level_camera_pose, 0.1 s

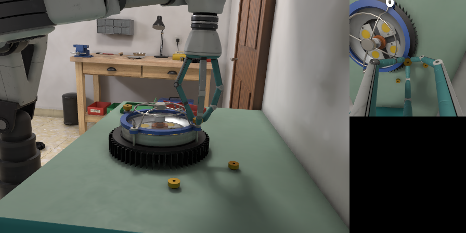R 64 192 649, 0 100 0, 86 0 -51, 18, tips 0 -16 198, 13 8 199, -13 8 199. Base. Camera 294, 1 28 96, 100 -4 0
R516548412500600500586500449018t500500500i500500500m500500500 B500500500

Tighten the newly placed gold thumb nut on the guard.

R516548412500600500538500407003t500514495i481487491m518487492
